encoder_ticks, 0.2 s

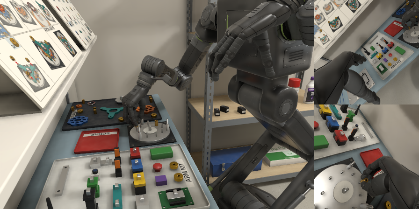R joints 18 28 -29 122 20 -83 23, 425 -140 786, 0 0 -100, 95 30 0, 4, tips 15 37 124, 23 54 125, 6 59 125, -10 43 56, -22 42 51. L joints 63 89 -27 144 96 -78 33, 302 263 1053, -1 0 -100, -91 41 1, 96, tips 15 12 123, 21 -106 124, 4 -106 125, -13 -107 122, -28 -104 102. Torso joints 259. Base. Camera 648 648 1185, -34 -86 -38, -92 38 -4
2257,2363,1721,3440,2274,1099,2309,4,15,37,124,23,54,125,6,59,125,-10,43,56,-22,42,51,2760,3064,1738,3683,3139,1166,2427,96,15,12,123,21,-106,124,4,-106,125,-13,-107,122,-28,-104,102,259,0,0,2048

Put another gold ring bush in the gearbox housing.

2254,2364,1723,3436,2276,1106,2307,0,15,47,120,22,50,124,6,53,123,-10,43,56,-21,42,52,2760,3064,1738,3683,3139,1166,2427,96,15,12,123,21,-106,124,4,-106,125,-13,-107,122,-28,-104,102,259,0,0,2048
